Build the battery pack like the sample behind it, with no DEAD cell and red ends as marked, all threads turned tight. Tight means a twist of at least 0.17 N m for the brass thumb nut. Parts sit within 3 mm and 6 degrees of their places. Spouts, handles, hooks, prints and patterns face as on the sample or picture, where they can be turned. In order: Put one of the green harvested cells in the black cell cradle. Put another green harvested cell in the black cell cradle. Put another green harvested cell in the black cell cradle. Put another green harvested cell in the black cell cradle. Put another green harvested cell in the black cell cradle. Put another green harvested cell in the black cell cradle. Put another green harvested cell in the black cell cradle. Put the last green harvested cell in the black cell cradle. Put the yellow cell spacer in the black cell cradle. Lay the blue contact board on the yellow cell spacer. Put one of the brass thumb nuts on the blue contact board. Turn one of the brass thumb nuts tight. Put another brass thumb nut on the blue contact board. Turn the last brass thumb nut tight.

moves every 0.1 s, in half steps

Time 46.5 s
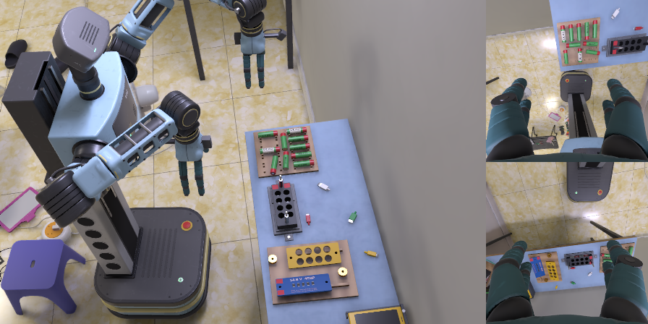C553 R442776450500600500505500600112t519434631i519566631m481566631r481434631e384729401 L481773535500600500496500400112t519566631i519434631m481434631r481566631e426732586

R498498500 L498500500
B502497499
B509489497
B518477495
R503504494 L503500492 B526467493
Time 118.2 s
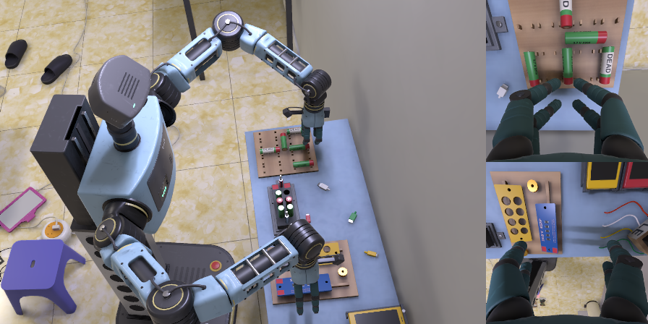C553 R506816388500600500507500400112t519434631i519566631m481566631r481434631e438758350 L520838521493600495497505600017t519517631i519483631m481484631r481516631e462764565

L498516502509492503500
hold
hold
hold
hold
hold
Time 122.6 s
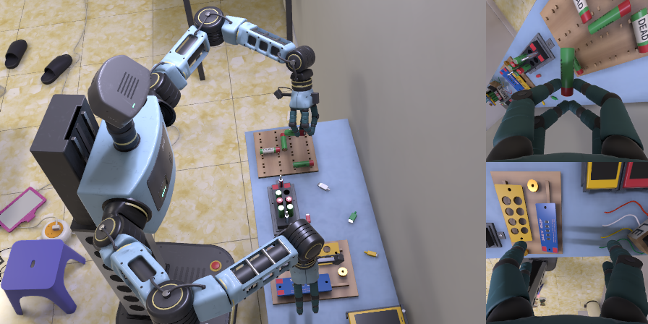C553 R505816388500600500507500400112t519434631i519566631m481566631r481434631e438758350 L514818510502585448551544574012t519514630i519486630m481498628r481509629e448769578

L462430438442558472500
L460438434442560472500
L456446429442560472500e502508500
L454456425440558470500
L453466421440558470500
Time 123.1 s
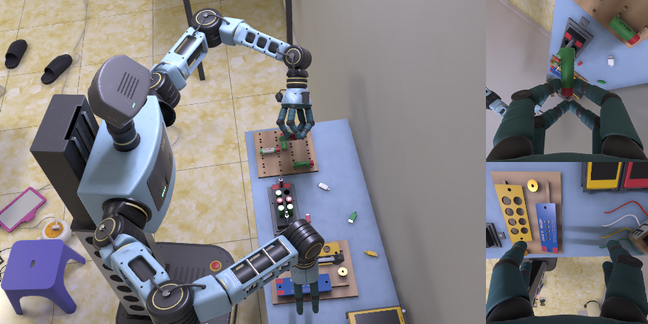C553 R505816388500600500507500400112t519434631i519566631m481566631r481434631e438758350 L506806497490560421581551529012t519514630i519486630m481498628r481509629e446772580

L453480421440558472500
L453496421442558472500
L455514423442558472500
L456530429442558472500
L462548438440558470500
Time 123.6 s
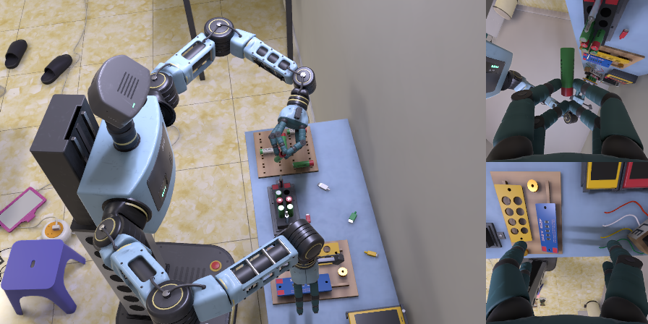C553 R505816388500600500507500400112t519434631i519566631m481566631r481434631e438758350 L498806483468535412591538482012t519514630i519486630m481498628r481509629e453777575

L466564449440558470500
L475576462444554472500
L481582473449548475500
L487578484460540479500
L490570492471530485500
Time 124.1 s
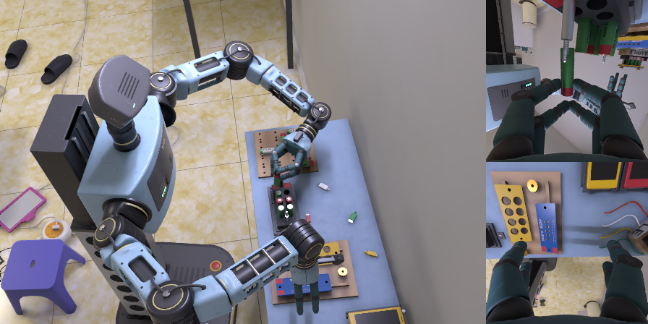C553 R506816388500600500507500400112t519434631i519566631m481566631r481434631e438758350 L493821476440510421580506440012t519514630i519486630m481498628r481509629e465790562

L493554495482518491500
L494536499
L496520501
hold
hold
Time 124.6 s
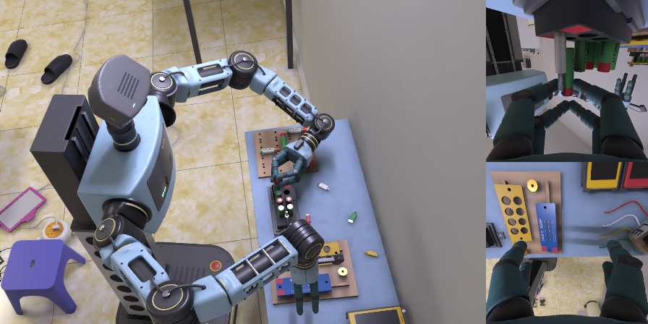C553 R505816388500600500507500400112t519434631i519566631m481566631r481434631e438758350 L492827476435507424576500435012t519514630i519486630m481498628r481509629e468795556

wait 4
L498500500500500498500t500487495i500523488m500516490r500482491
L500504500t500489496i500520491m500513493r500486494
L500508502t500491497i500517492m500511494r500488495
L500510502500500498500t500492498i500515494m500509496r500490496
L500512502i500514494m500508496r500491496
